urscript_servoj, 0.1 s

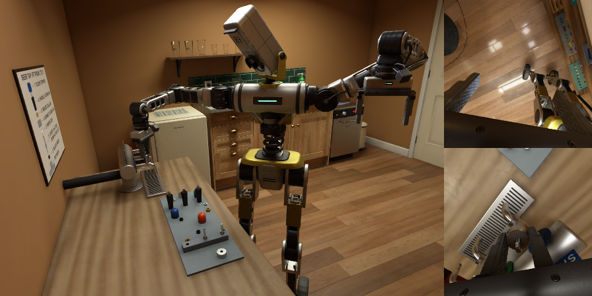R joints 92 115 -96 111 -92 87 83, 228 -538 202, 0 0 -100, 100 5 0, 30. L joints 1 118 19 108 124 -98 26, 330 374 423, 0 0 -100, 0 -100 0, 110. Torso joints 480. Base. Camera 1220 206 641, -88 -33 -34, -33 94 -5
servoj([1.6019, 2.0069, -1.6673, 1.9421, -1.6073, 1.5132, 1.4540]) # right
rq_move(184) # right
servoj([0.0124, 2.0675, 0.3374, 1.8906, 2.1566, -1.7084, 0.4456]) # left
rq_move(0) # left
set_torso([0.480])
set_base([0.000, 0.000, 0.0000])

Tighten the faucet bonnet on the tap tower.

servoj([1.5980, 2.0047, -1.6648, 1.9438, -1.6062, 1.5117, 1.5274]) # right
rq_move(255) # right
servoj([0.0110, 2.0677, 0.3375, 1.8898, 2.1564, -1.7079, 0.4449]) # left
set_base([0.000, 0.000, 0.0004])
